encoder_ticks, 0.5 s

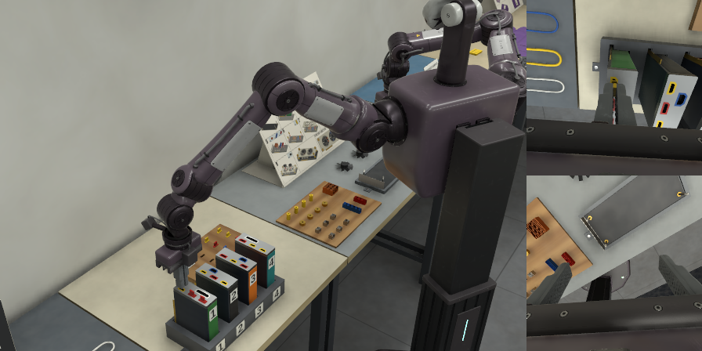R joints 112 36 -115 104 -74 14 156, 475 -158 239, 0 0 -100, 0 -100 0, 110. L joints 9 127 -90 87 -11 39 -69, 73 721 192, 0 -1 -100, 47 -88 1, 3. Torso joints 845. Base. Camera -1051 1032 1221, 77 -36 -53, -42 -91 0
3318,2458,737,3227,1204,2208,3820,110,2152,3489,1022,3043,1919,2490,1263,3,845,0,0,2048

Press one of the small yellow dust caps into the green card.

3318,2458,737,3228,1204,2208,3820,110,2153,3480,1019,3040,1920,2484,1264,0,845,0,0,2048
